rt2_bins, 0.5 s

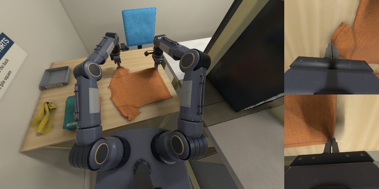R 639 -172 28, 0 0 -100, 98 17 0, 4. L 673 131 37, 0 0 -100, -99 -17 0, 2. Base. Head -5 58. Camera 43 -6 585, 52 -5 -85, -9 -100 0

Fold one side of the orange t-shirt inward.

0 123 127 138 129 126 128 240 117 126 156 129 126 128 255 128 128 128 128 128
